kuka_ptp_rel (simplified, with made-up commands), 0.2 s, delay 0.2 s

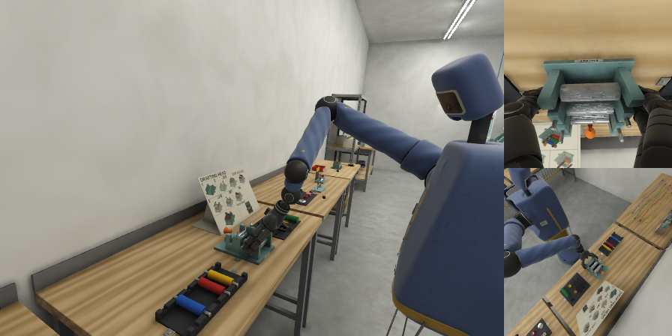R joints 116 9 -122 122 -58 -19 105, 681 71 915, 45 8 -89, -7 100 5, 140, tips 0 -79 177, 15 84 176, -15 84 177. Torso joints 657. Base. Camera 124 909 1455, 58 -79 -21, -80 -60 5

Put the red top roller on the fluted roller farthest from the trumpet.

PTP_REL {A1 2.09, A2 1.06, A3 1.65, A4 0.28, A5 -0.39, A6 3.09, A7 -1.96}
GRIP(151.8)
SET_thumb({thumb_x 0.0, thumb_y -1.5, thumb_z 0.0})
SET_middle({middle_x 0.0, middle_y -0.6, middle_z 0.9})
